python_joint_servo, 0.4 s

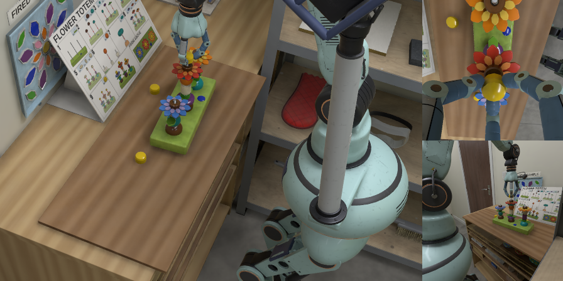R joints 1 9 110 0 54 -163, 418 -4 250, 0 0 -100, -95 31 0, 26, tips 0 -20 146, 19 11 146, -17 10 146. Torso joints 279. Base. Camera -184 1170 1378, 26 -62 -74, -88 -47 8
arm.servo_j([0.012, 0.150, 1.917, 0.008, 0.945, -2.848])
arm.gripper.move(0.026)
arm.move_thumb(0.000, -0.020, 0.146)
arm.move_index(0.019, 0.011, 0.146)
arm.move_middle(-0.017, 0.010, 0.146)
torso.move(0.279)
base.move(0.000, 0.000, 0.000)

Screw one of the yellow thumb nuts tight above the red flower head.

arm.servo_j([0.010, 0.167, 1.935, 0.003, 0.909, -2.716])
arm.gripper.move(0.011)
arm.move_thumb(0.000, -0.011, 0.142)
arm.move_index(0.007, 0.002, 0.140)
arm.move_middle(-0.007, 0.005, 0.141)
